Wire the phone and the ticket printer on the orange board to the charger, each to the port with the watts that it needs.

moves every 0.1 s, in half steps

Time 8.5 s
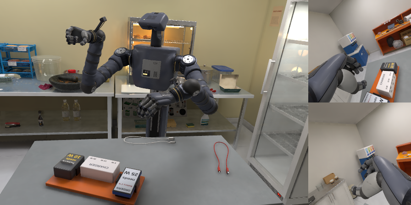C521 R419529491519534408416457467027t515517624i516574625m506543574r490540566l479539560e409600561 L497593448453587490579547539025t515474624i521434626m504434625r488434622l472432609e581604515

R595570460520468511500e525526499 L514532458454516449500t500499500i500501500m500501500
R596572467519470509500l500501500e524526501 L513536463454516452500t500496499i500502499
R598576474522470509500e523526502 L512538467456518454500t500500501i500498500
R598576482522468509500e506516508 L509536473457516455500
R599578488520468508500e498512511 L506534479462514459500
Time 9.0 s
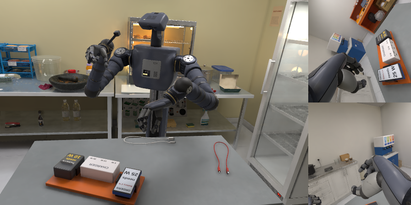C521 R448551484539553425434459437027t515518624i515576625m506543574r490540566l479539560e414606561 L501603437490589456598516510023t515472625i521434625m504434625r488434622l472432609e579596511

R595580495520470508500e509520508 L502536486469512466500
R595580501520468508500e516522506 L502536489475510474500t500500499
R597580508519468506500e497510509 L504536493484506485500
R597582513519470506500e496508510 L504532496493502493500
R593582521520470508500 L500518500
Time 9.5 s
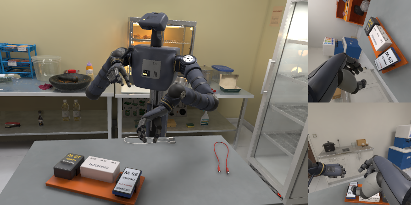C521 R475574487553568450458469414027t515518624i515576625m506543574r490540566l479539560e416610563 L503612434502582443600500503023t515472624i521434625m504434625r488434622l472432609e579597511

R592582528520468508500e513516507 L499504501
R588584535519468506500e499508507
R585584541519470506500e502512507 L500500500
R581584548520470505500e515522511
R578584554517470505500e510520512
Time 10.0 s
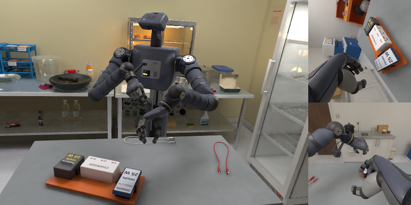C521 R499598499559578480487484402027t515518624i515576625m506543574r490540566l479539560e419615566 L502612434502582443600500503023t515472624i521434625m504434625r488434622l472432609e579597512

R573586560517474505500e495510512
R566586564516476504500e502516515
R560588567513478504500
R558590570513480504500
R555592570510486504500
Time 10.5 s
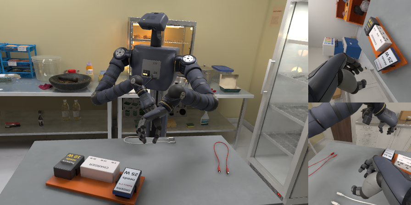C521 R516623519558582502508497400027t515518624i515576625m506543574r490540566l479539560e421622572 L502612434501582443600500503023t515472624i521434625m504434625r488434622l472432609e579597512

R552596567506490503500
R546598559503494500500
R539598550503496500500e513538553
R531588537e510528545
R525576526e511524538
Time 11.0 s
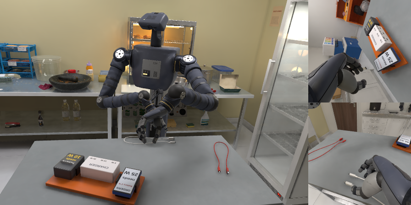C521 R527648532557582507513500401027t515518624i515576625m506543574r490540566l479539560e426633585 L502612434501582443600500503023t515472624i521434625m504434625r488434622l472432609e579597512

R518562516e510518531
R512548508e506512522
R506528503
R501510501
hold
hold
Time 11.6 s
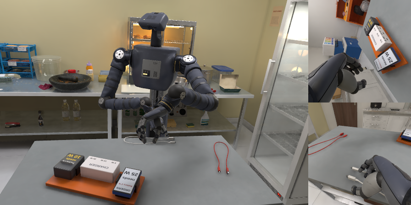C521 R530657534557582507513500401027t515518624i515576625m506543574r490540566l479539560e428636590 L502612434501582443600500503023t515472624i521434625m504434625r488434622l472432609e579597512

R511510494500504500500t500505500i500495500
R524520489500508500500
R524528492500506500500t500505500i500495500
R517530497t500504500i500495500
R508526500500502500500t500504500i500495500
